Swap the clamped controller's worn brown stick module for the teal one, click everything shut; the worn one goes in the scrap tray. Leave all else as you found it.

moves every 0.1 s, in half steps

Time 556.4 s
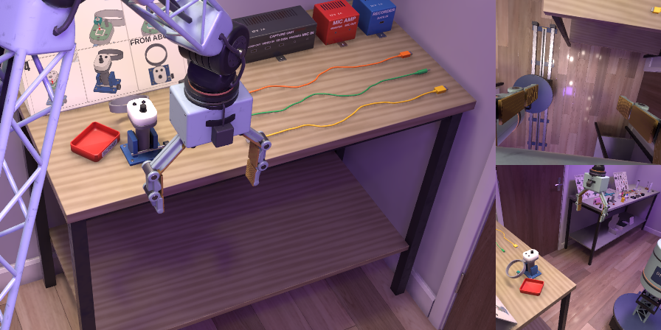C543 R501769520500600500589500545176e456604446

hold
B502500500
B508500500
B517500500
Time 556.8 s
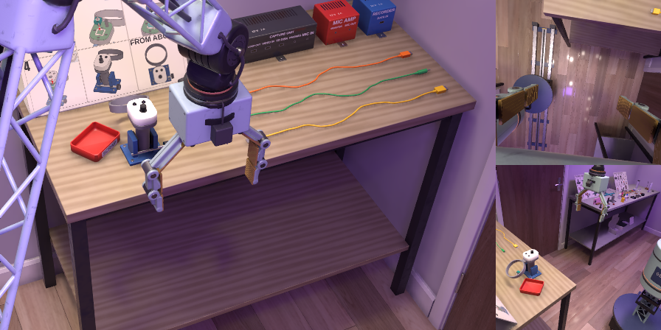C543 R500769521500600500589500545176e456604447

B527500500
B535500500
B542500500
B548500500
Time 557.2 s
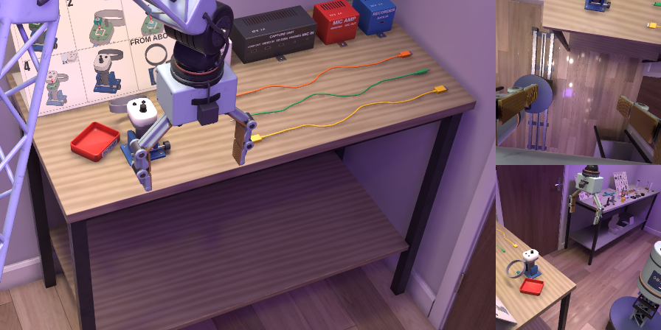C543 R493769535500600500589500545176e449604459

B554500499
B560500499
B564500500
B566500500
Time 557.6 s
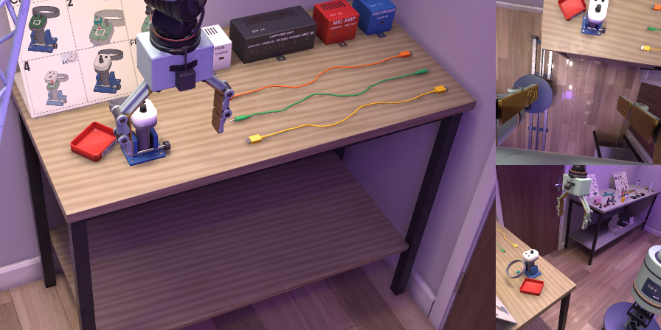C543 R483769555500600500589500545176e438604481

B567500500
B567500499
B567500499
B565500500
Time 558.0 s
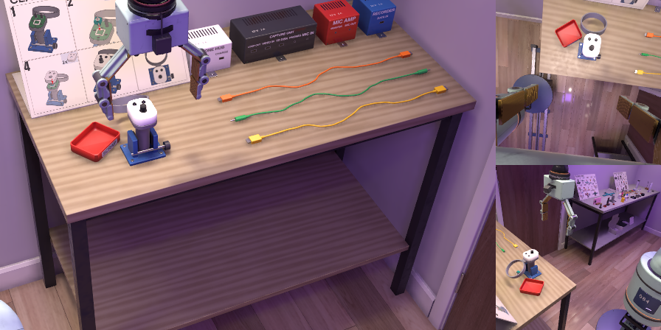C543 R469769584500600500590500544176e426604507

B562500500
B558500500
B553500500
B546500500
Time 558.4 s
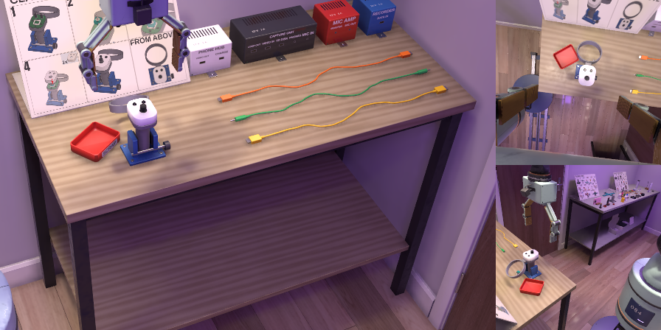C543 R458769606500600500590500544176e414604530

B539500499
B531500499
B524500500
B515500500
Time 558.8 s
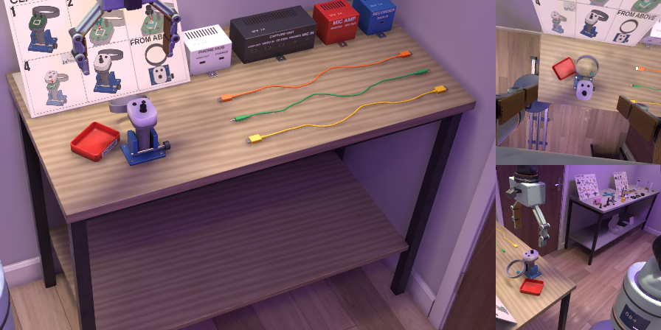C543 R453769617500600500590500544176e408604542

B507500500
hold
hold
hold
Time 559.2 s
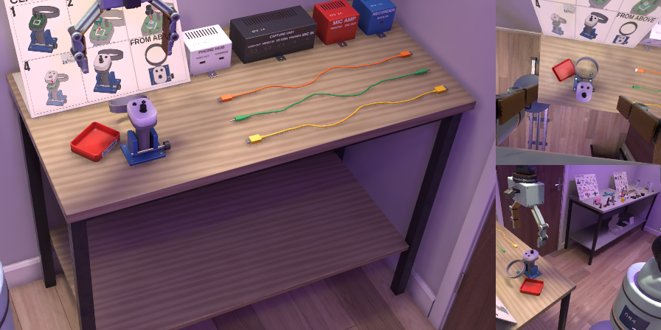C543 R453769617500600500590500544176e407604544

hold
R506508499500500500481
R514518495500500500460
R525534490500500500460
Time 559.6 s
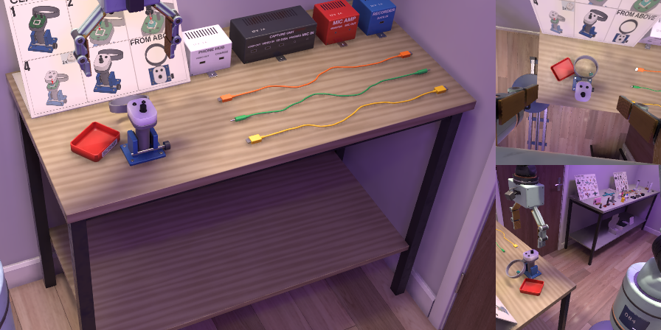C543 R455772617500600500590500544172e409605545

R531546489500500500460
R533554489500500500460
R525554492500500500460
R514544495500498498460
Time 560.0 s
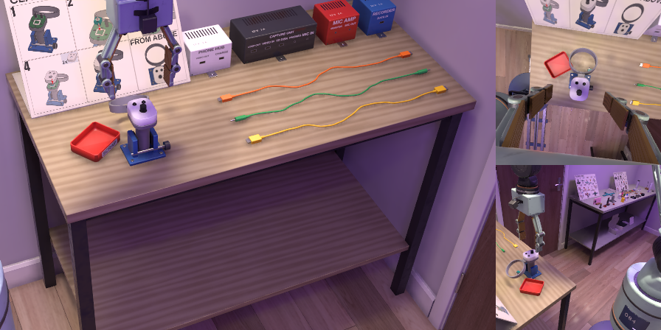C543 R460782615499600499590501545123e416609551

R506530499500500498460
R500514498500500498468
hold
hold
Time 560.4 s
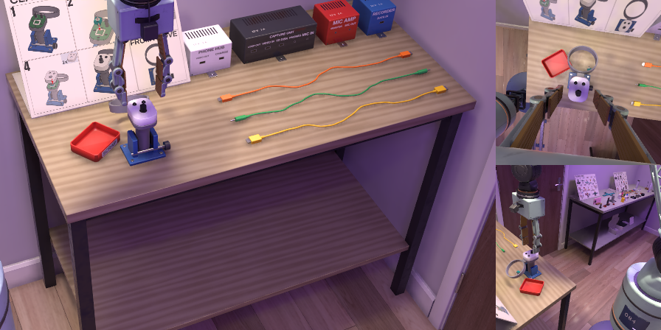C543 R461786614500600499589501545077e418610553

hold
R500508500
R500520500
R500536502
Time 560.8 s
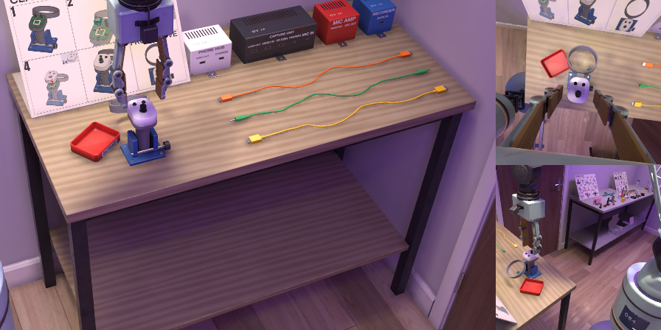C543 R461789615500600499589501545076e419611554

R500544500500500500497
R502540500
R502528500
R500518500
